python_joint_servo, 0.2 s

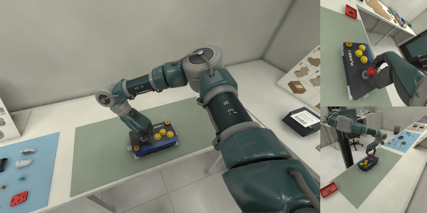R joints 97 17 -116 85 -69 102 18, 473 -74 100, 0 0 -100, -70 -72 0, 25, tips 15 27 124, 24 67 125, 5 67 125, -10 42 56, -22 42 51. Torso joints 691. Base. Head -20 46. Camera 131 -29 611, 65 -24 -72, -34 -94 0
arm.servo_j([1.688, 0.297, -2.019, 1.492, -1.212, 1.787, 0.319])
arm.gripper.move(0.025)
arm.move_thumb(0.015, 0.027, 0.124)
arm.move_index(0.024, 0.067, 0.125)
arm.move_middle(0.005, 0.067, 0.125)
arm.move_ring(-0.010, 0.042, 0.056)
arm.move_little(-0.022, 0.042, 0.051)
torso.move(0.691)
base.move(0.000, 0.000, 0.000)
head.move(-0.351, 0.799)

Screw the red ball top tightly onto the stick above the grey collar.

arm.servo_j([1.646, 0.380, -1.971, 1.402, -1.018, 1.712, 0.677])
arm.gripper.move(0.011)
arm.move_thumb(0.018, 0.053, 0.114)
arm.move_index(0.022, 0.055, 0.121)
arm.move_middle(0.005, 0.055, 0.121)
arm.move_ring(-0.010, 0.041, 0.057)
arm.move_little(-0.022, 0.042, 0.050)
